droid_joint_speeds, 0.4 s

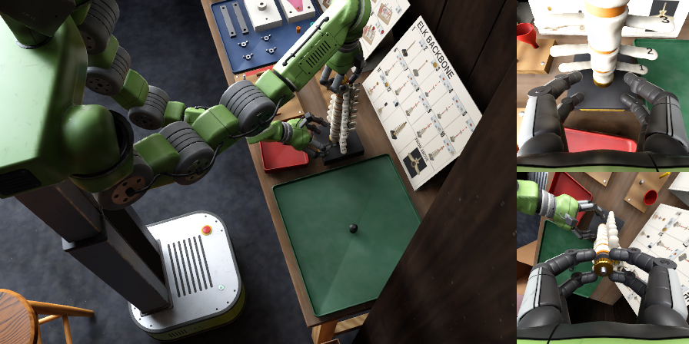R joints -23 55 22 36 59 -147 53, 636 43 1133, 1 0 -100, 87 49 1, 16, tips 18 -16 130, 18 16 131, -18 16 131, -18 -15 131. L joints -26 -6 18 76 135 48 -62, 602 43 879, 81 0 -59, 0 -100 0, 60, tips 18 38 147, 18 -38 147, -18 -38 147, -18 38 147. Torso joints 815. Base. Camera 270 -706 2196, 7 47 -88, 96 -28 -7

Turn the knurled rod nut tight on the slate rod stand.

[0.00, 0.12, -0.39, 0.38, 0.21, -0.25, -1.99, 0.88, 0.000, 0.000, 0.000, 0.000, 0.000, 0.000, 0.000, 0.000, 0.000, 0.000, 0.000, 0.000, 0.00, -0.03, 0.07, -0.04, 0.00, -0.01, 0.01, 0.52, 0.000, 0.000, 0.000, 0.000, 0.000, 0.000, 0.000, 0.000, 0.000, 0.000, 0.000, 0.000, -0.001, 0.000, 0.000, 0.000]
